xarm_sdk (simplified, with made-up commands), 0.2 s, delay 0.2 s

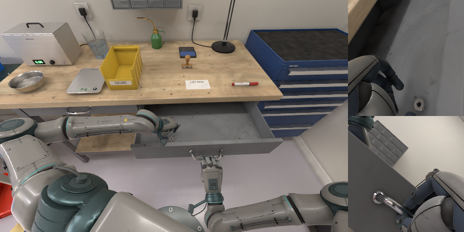R 386 19 45, 80 41 -44, 39 21 90, 0, tips 17 47 120, 21 57 122, 6 52 122, -13 55 120, -27 61 108. L 435 198 40, 0 1 -100, -94 35 0, 19, tips 17 -21 105, 17 -74 105, 6 -36 87, -9 -31 78, -19 -33 70. Camera 121 33 625, 57 27 -77, 42 -91 0
right.set_servo_cartesian([386.1, 19.3, 45.2, 116.4, 0.6, 117.3])
right.set_gripper_position(0)
right.move_thumb(16.5, 46.5, 120.1)
right.move_index(20.8, 57.4, 121.6)
right.move_middle(6.2, 51.9, 122.3)
right.move_ring(-12.8, 54.6, 120.3)
right.move_little(-27.0, 61.0, 107.6)
left.set_servo_cartesian([434.5, 198.4, 39.8, 179.7, 0.4, -110.5])
left.set_gripper_position(170)
left.move_thumb(16.5, -21.4, 104.7)
left.move_index(16.9, -73.8, 105.1)
left.move_middle(6.3, -36.4, 86.9)
left.move_ring(-8.5, -31.2, 78.1)
left.move_little(-18.6, -32.6, 70.3)

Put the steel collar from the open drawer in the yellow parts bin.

right.set_servo_cartesian([382.3, 18.4, 45.3, 116.3, 0.4, 117.2])
right.move_thumb(22.2, 80.3, 95.4)
right.move_index(19.8, 35.1, 112.1)
right.move_middle(5.3, 42.6, 117.4)
right.move_ring(-12.0, 48.8, 118.2)
right.move_little(-26.7, 59.6, 107.4)
left.set_servo_cartesian([435.1, 197.1, 18.0, 179.8, 0.5, -110.4])
left.set_gripper_position(171)
left.move_thumb(16.8, -20.9, 105.2)
left.move_index(16.8, -73.9, 105.1)
left.move_middle(6.2, -36.0, 87.5)
left.move_ring(-8.1, -31.3, 78.0)
left.move_little(-18.3, -32.8, 71.1)
